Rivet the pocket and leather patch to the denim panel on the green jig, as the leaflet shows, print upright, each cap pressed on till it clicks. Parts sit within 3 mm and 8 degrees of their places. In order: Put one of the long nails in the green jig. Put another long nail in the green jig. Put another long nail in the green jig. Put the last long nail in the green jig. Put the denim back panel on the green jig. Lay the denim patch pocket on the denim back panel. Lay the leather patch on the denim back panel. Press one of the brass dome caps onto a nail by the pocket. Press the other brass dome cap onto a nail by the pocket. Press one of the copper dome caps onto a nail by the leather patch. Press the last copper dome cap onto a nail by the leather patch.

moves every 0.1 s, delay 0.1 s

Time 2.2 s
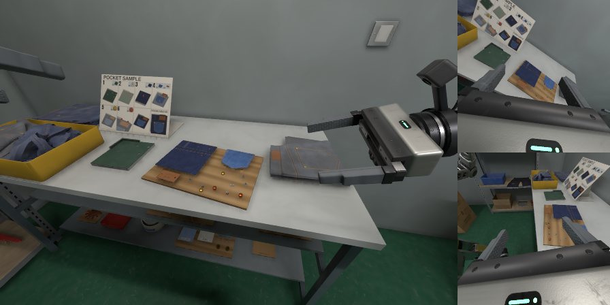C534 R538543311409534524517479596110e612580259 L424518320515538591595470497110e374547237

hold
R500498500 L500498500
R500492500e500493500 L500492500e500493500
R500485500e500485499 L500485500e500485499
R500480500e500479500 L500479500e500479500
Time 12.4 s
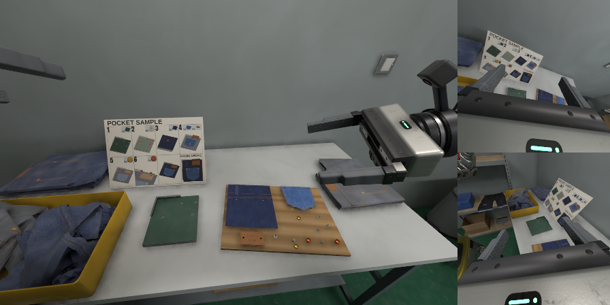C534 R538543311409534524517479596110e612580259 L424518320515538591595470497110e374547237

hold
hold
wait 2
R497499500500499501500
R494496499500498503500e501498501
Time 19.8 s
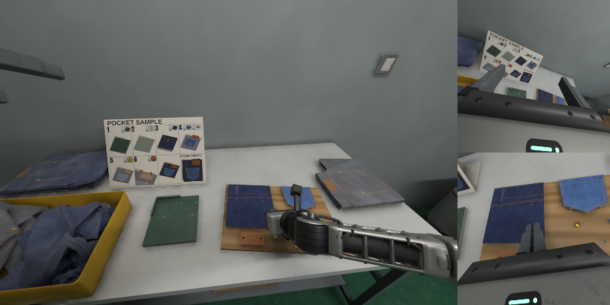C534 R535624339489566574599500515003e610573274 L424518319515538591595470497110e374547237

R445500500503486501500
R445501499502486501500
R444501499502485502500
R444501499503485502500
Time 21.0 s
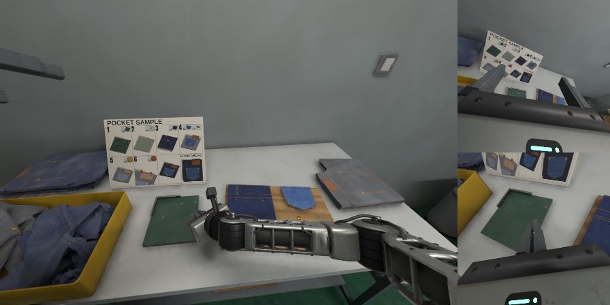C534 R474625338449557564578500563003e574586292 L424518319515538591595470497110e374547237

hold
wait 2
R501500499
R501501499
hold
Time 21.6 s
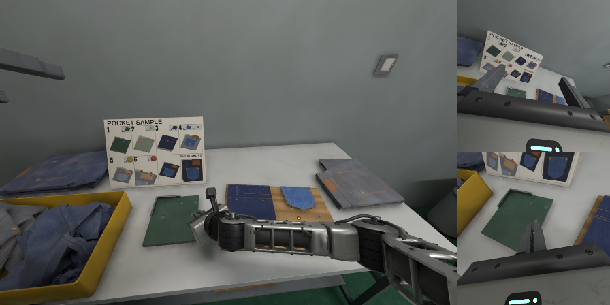C534 R475625338448557564578500563003e574586292 L424518319515538591595470497110e374547237

hold
hold
R493507510
R485513520
R483514522
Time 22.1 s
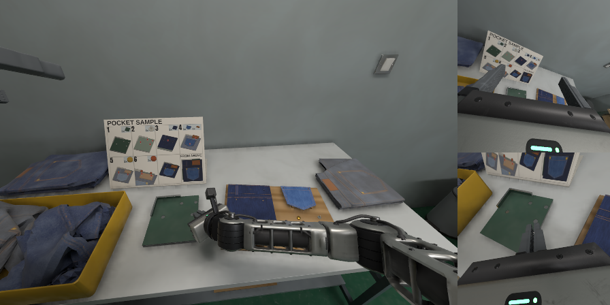C534 R473627340448557564578500563003e572586293 L424518319515538591595470497110e374547237

R485513519
R490513513
R495512507
R499509503
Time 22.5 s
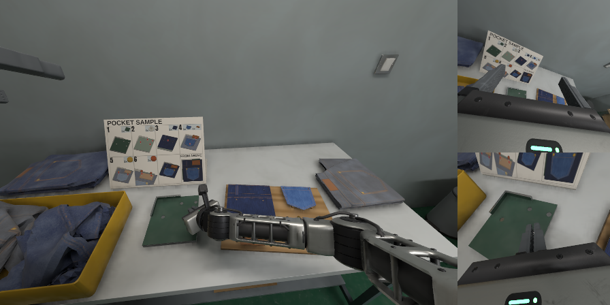C534 R467633348448557564578500563003e564587294 L424518319515538591595470497110e374547237

R500506501
R500503499
R501502499
R502502498
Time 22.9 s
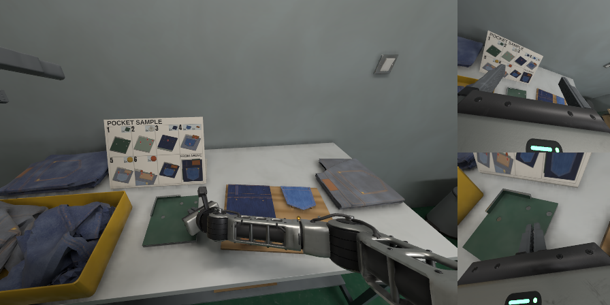C534 R467635349448557564578500563003e562588294 L424518319515538591595470497110e374547237

hold
hold
R501502499
hold
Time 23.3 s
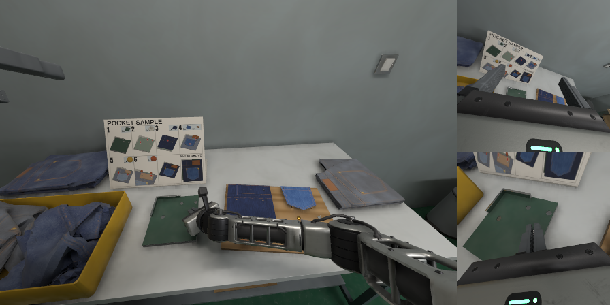C534 R467635349448557564578500563003e563588293 L424518319515538591595470497110e374547237

hold
R501502499499500500521
hold
hold
hold
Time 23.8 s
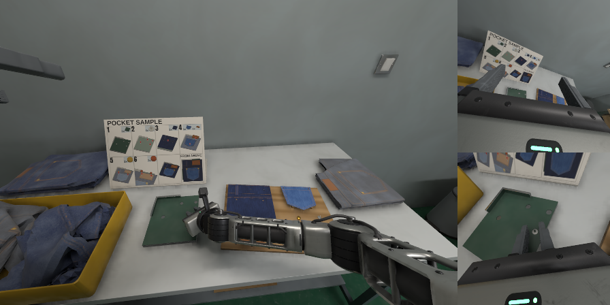C534 R467636348448557564578500563024e563588293 L424518319515538591595470497110e374547237

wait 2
R507488496500500500490 L495507505499500501500
R515477492500501499500 L490515511498501502500
R529481491499506499500 L486521514498501503500
R542490491498511499500 L484525516497501504500
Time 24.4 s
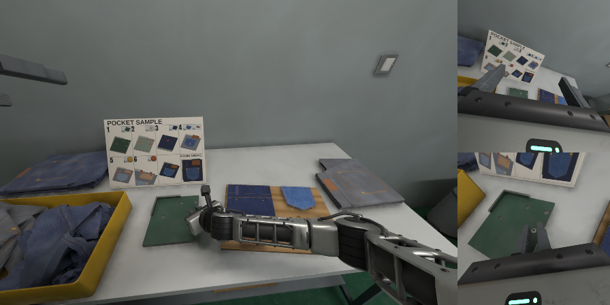C534 R470631347449557564578500562014e567586294 L422521322515540591596471497110e374548236

R549493491497513499500 L484528516497501504500
R551493491497513499500 L483530515497501504500
R552495489497513498500 L483531512496501505500
R552495489497513498500 L484532511496501505500
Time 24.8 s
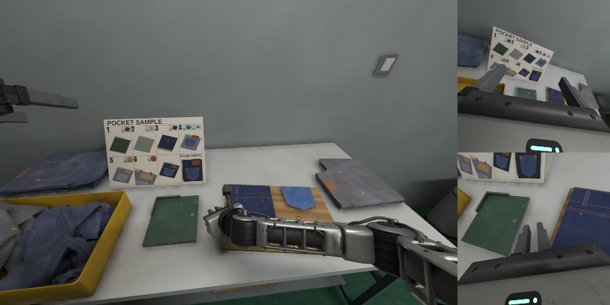C534 R490627342462561569588501548014e582585289 L415534329514544588597476496110e373550231

R552496490497513499500 L485533509497501505500
R552497490498513499500 L485534506497501504500
R553498489498514498500 L486534504496501504500
R553499489497514499500 L487535502496501505500
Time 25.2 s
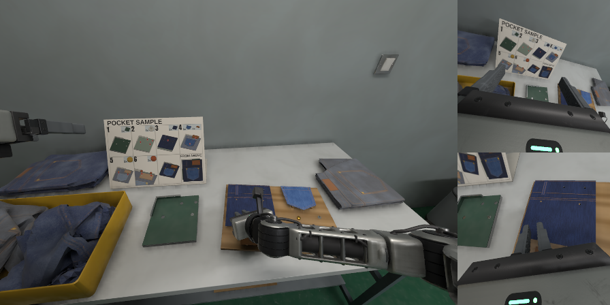C534 R513625337476564573595501530014e596581283 L408548333513550586598483495110e373551226

R552500489497513500500 L488536499497501505500
R552500488497513500500 L489536497497502505500
R552500489497513499500 L490535494497502505500
R552502489497513499500 L491535493497501504500
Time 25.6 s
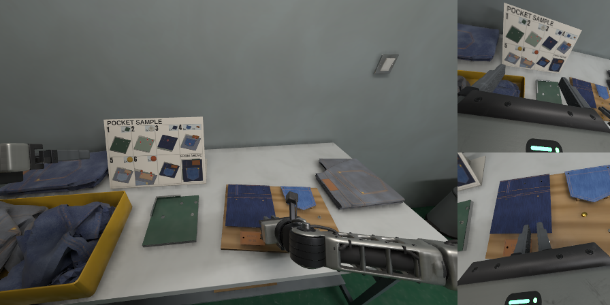C534 R536624332492568573599501510014e610574274 L402564333511555583599490494110e372550221

R551502488497513500500 L493533492497501504500
R550502488497512500500 L494531491497501504500
R546502489497511500500 L495527490498501503500
R541502491498510500500 L496523491498500503500
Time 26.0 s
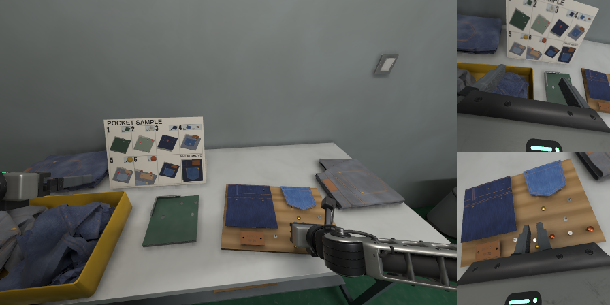C534 R559625327506571570600501491014e620562265 L399579329509559580600496492110e372547217

R533501492498509499500 L496519493498500503500
R525501494498507499500 L498514495
R514501497 L499508496
R505501499500501500500
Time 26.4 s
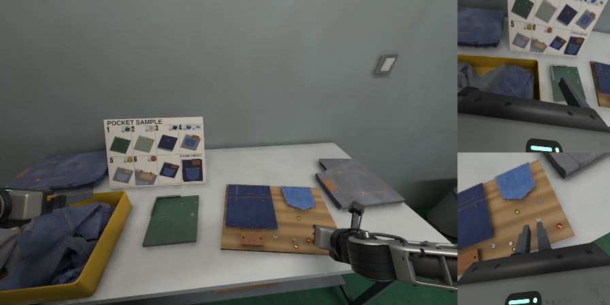C534 R574625323515573567598500478014e625553261 L397587326507561579600500492110e372545214

hold
R500500500
R500501502
R502509510
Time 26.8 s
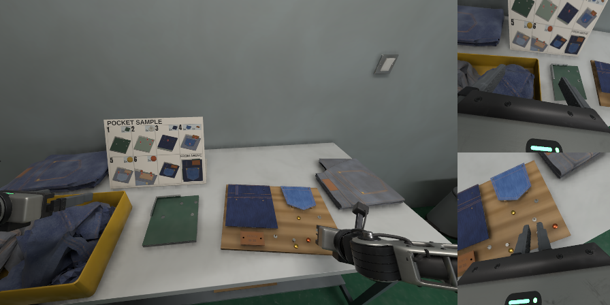C534 R575626323516573566597500477014e625552260 L397588326507561579600500492110e372545214

R504518518
R505522520
R504520518
R503515514
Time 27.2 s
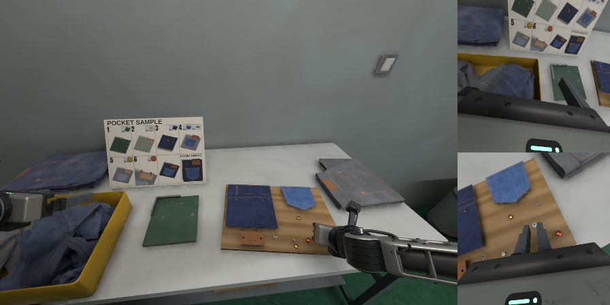C534 R577632329516573566597500477014e623557262 L397588326507561579600500492110e372545214

R502511510
R501506505
hold
hold
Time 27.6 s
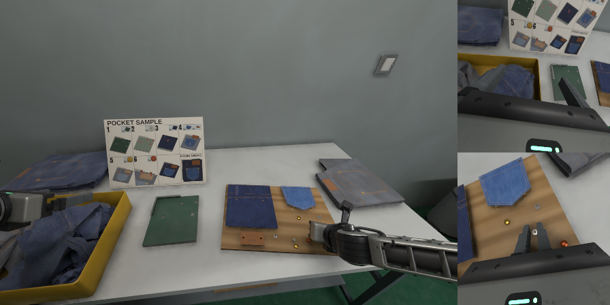C534 R578637334516573566597500477014e622561264 L397588326507561579600500492110e372545214

R500500499500500500492
hold
hold
hold
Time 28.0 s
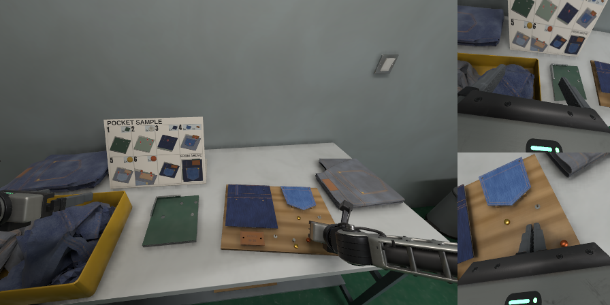C534 R578637334515573567597500477003e622561264 L397588326507561579600500492110e372545214

R500498500
R498486500
R493474502500499500500
R478477504501495500500
